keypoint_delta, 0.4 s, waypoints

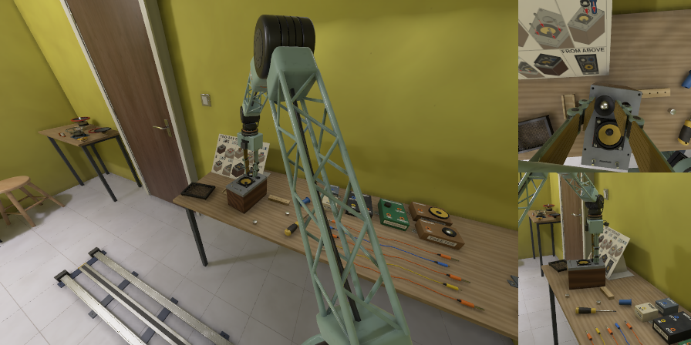R -49 557 889, 0 100 0, 80 0 -60, 49. Base. Head -24 32. Camera 721, 0 54 84, 100 0 0

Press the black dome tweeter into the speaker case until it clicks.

R500501501509500492491500504 B500500500
